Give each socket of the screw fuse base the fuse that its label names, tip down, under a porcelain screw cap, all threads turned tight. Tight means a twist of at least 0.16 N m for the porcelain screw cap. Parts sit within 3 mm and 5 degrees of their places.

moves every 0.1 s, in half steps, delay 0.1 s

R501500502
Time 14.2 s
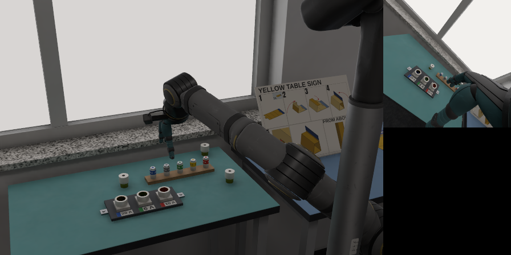C523 R483625508500600500475500597081t513490603i520589604m505590605e546599430

hold
Ri501500500
Rm501500500
Ri502500500m502500500
R503498501
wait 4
B503502500
B512508500
B523515500
B534523500
B543529500
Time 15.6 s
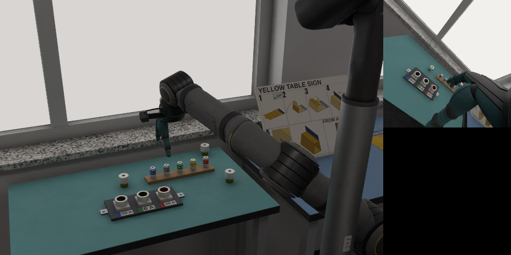C523 R480625511500600500475500597081t513490603i520589604m505590605e541599434

B549533499
B552534499
B552534500
B550533500
B544530499
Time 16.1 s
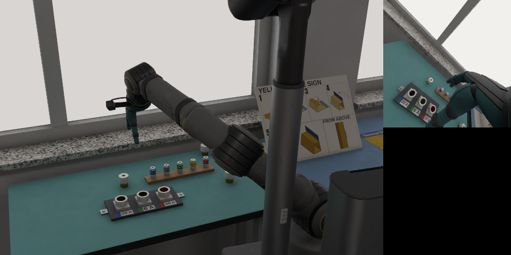C523 R457625532500600500476500597081t513490603i520589604m505590605e519599454

B536524499
B526517500
R506496499 B515510500
hold
hold
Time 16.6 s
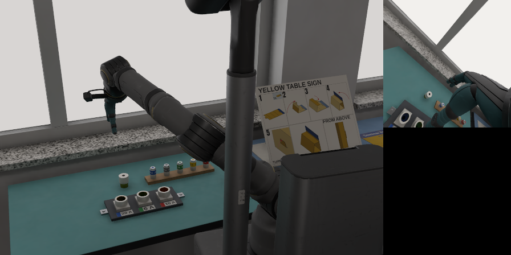C523 R442625547500600500476500597081t513490603i520589604m505590605e504599468

hold
hold
hold
R503496501
R506480499504496503500
